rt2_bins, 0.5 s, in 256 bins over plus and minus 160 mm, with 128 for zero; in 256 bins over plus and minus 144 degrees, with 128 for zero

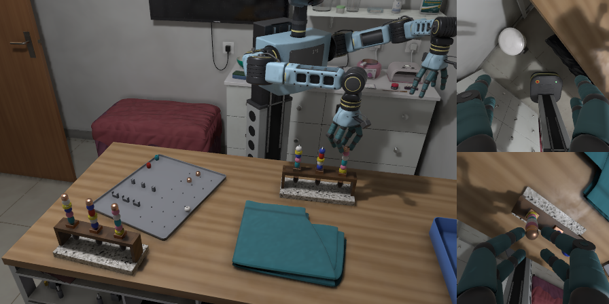R 567 -247 1043, 0 0 -100, -17 -99 0, 21, tips 18 -18 131, 19 19 131, -19 19 131, -19 -19 131. L 562 185 1139, 0 0 -100, 0 -100 0, 112, tips 19 66 131, 19 -66 131, -19 -66 131, -19 66 131. Base. Camera 1245 -1132 1657, -72 47 -52, 55 84 0

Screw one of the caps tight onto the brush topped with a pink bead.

0 136 116 128 128 128 181 208 128 128 128 128 128 128 128 128 128 128 128 128 128 128 128 128 128 128 0 128 128 128 128 128 128 128 128 128 128 128 128 128 128 128
